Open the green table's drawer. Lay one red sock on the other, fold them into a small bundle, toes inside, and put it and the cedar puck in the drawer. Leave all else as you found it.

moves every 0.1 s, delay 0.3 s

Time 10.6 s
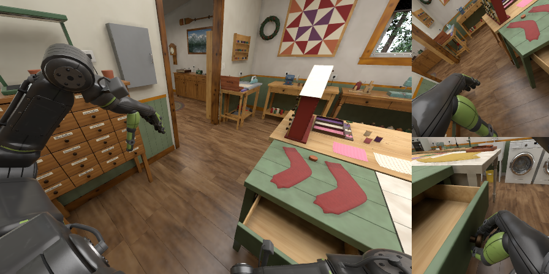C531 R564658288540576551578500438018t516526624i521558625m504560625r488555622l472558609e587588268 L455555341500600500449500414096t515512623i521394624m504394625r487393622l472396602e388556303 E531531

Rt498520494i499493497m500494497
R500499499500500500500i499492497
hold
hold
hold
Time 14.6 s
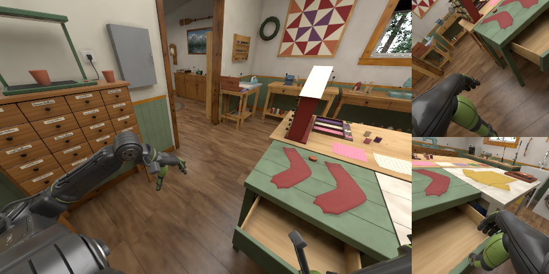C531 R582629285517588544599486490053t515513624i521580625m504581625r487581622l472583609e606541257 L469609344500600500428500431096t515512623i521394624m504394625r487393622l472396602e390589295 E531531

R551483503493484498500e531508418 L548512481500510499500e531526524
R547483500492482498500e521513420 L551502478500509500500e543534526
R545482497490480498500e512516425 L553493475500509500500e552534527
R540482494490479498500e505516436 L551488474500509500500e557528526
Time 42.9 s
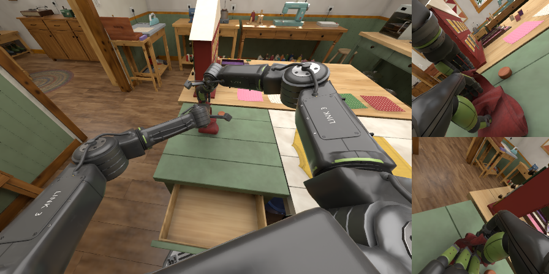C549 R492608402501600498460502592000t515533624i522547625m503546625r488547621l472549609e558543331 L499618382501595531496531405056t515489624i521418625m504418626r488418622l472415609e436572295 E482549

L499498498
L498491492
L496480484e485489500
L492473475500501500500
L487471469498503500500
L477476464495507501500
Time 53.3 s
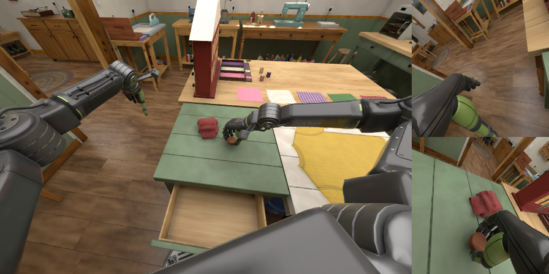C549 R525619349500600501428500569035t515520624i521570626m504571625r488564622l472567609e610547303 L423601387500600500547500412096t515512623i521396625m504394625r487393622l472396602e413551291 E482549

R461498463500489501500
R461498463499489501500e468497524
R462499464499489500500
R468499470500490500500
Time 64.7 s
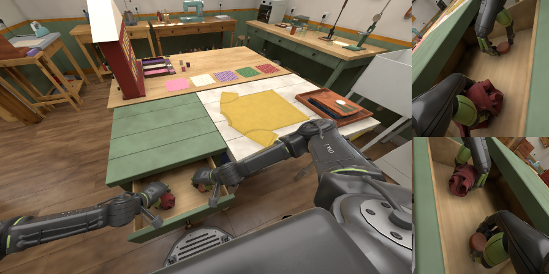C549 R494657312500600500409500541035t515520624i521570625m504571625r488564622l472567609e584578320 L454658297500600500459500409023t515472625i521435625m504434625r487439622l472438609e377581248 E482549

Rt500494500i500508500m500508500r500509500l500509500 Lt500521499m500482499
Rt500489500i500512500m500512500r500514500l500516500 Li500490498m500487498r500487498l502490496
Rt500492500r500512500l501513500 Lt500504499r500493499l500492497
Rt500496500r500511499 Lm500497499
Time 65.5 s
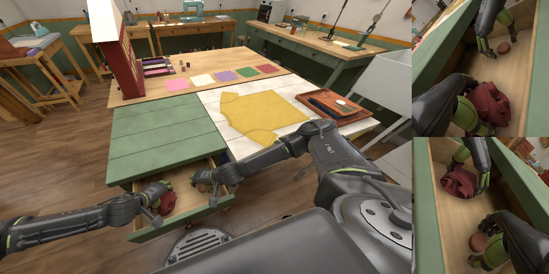C549 R494657312500600500409500541060t515509624i521584625m504584626r488581622l473584609e584578320 L454658297500600500459500409084t515503624i521404625m504404625r488404622l472404607e377581248 E482549

R500480499 L500480499
R500474500 L501474499
R500469500 L501469499e495481503
R500461499 L500460499e494475503
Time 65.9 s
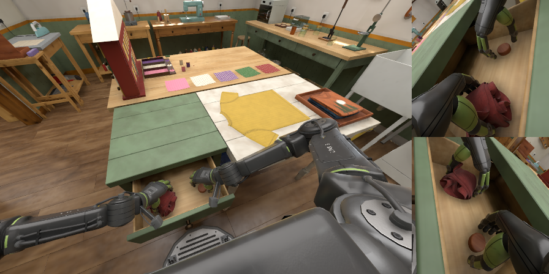C549 R494655312500600500409500541060t515509624i521584625m504585626r488585622l473587609e584577320 L454656297500600500459500409084t515503624i521404625m504404625r488403622l472402606e377580248 E482549

R501453499 L500453499e493471502
R502449501 L499450499
R502450504 L496450500
R504452509 L490451503
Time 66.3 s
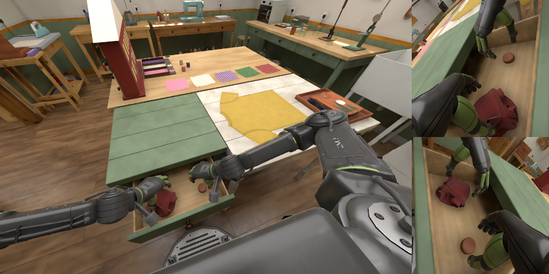C549 R494640312500600500409500541060t515509624i521584625m504585626r488585622l473587609e587566322 L454640297500600500459500409084t515503624i521404625m504404625r488403622l472402606e374569249 E482549

R506455513 L486455505
R507464513 L487464505
R506473511 L489474504
R503486506 L494487503
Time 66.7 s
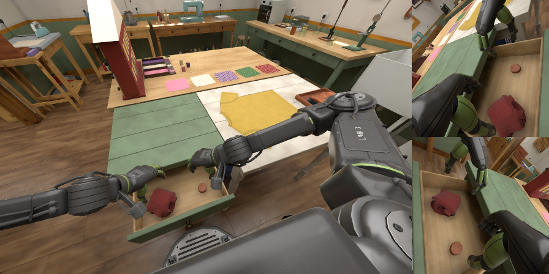C549 R495619315500600500409500541060t515509624i521584625m504585626r488585622l473587609e591552321 L451619298500600500459500409084t515503624i521404625m504404625r488403622l472402606e371556245 E482549

R501496502
L500499500
Le500496500
hold
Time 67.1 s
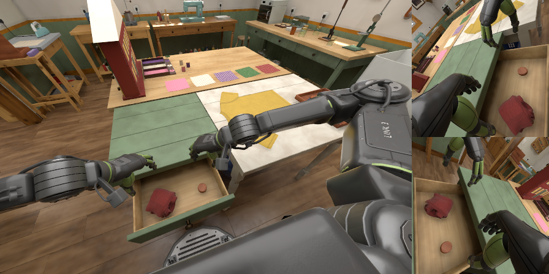C549 R497610319500600500409500541060t515509624i521584625m504585626r488585622l473587609e594547319 L447610300500600500459500409084t515503624i521404625m504404625r488403622l472402606e369552242 E482549

hold
hold
hold
L501499499
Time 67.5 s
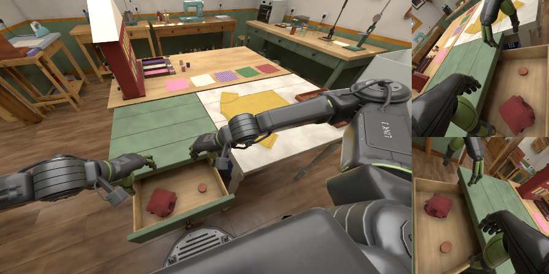C549 R497610319500600500409500541060t515509624i521584625m504585626r488585622l473587609e594547319 L447610300500600500459500409084t515503624i521404625m504404625r488403622l472402606e370551242 E482549

hold
L501499499
hold
hold
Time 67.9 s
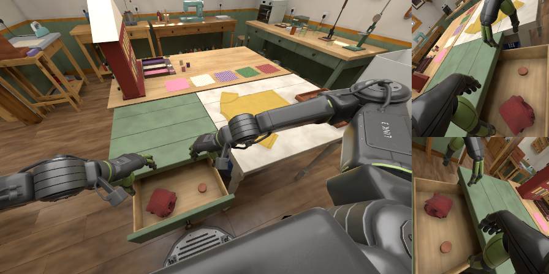C549 R497610319500600500409500541060t515509624i521584625m504585626r488585622l473587609e594547319 L447610300500600500459500409084t515503624i521404625m504404625r488403622l472402606e370551242 E482549

hold
hold
hold
hold
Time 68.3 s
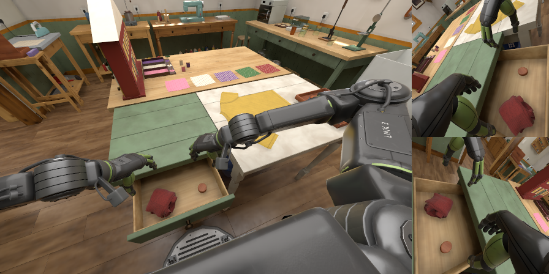C549 R497610319500600500409500541060t515509624i521584625m504585626r488585622l473587609e594547319 L447610300500600500459500409084t515503624i521404625m504404625r488403622l472402606e370551242 E482549

done
